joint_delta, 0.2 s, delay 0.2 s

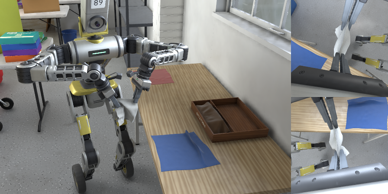R joints 96 35 -93 106 -75 64 -22, 419 -18 194, 0 46 -89, 100 0 0, 4. L joints 88 41 -80 107 99 -80 -24, 419 77 197, 0 -34 -94, -100 0 0, 5. Torso joints 322. Base. Camera 1566 -398 866, -80 37 -47, 42 91 0

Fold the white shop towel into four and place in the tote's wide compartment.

R501497500499500501503496 L499503501501500500498502 B501500470
